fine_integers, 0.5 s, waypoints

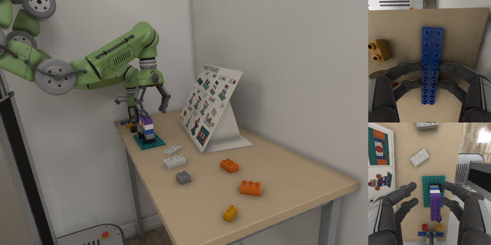R 402 -112 144, 0 1 -100, -100 -2 0, 50, tips 19 -33 146, 18 33 146, -18 33 147, -18 -33 146. L 396 264 -3, 0 0 -100, 4 100 0, 30, tips 19 25 130, 18 -21 130, -18 -22 130, -18 22 130. Base. Camera 199 -948 363, 34 89 -31, 92 -38 -8
40201,-11179,14425,-22419,21936,67,4984,1890,-3278,14630,1842,3306,14623,-1842,3299,14662,-1842,-3266,14635,39618,26415,-266,574,31372,-17,3002,1868,2468,13028,1842,-2135,13037,-1842,-2221,13047,-1842,2214,13048,0,0,0

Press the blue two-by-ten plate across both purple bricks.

44281,-22979,13962,-22788,21632,-39,4981,1888,-3276,14636,1842,3294,14630,-1842,3373,14627,-1842,-3311,14604,39509,26385,-558,578,31400,-33,1133,1868,612,12119,1842,645,11348,-1842,502,11369,-1842,-498,11366,2,3,2
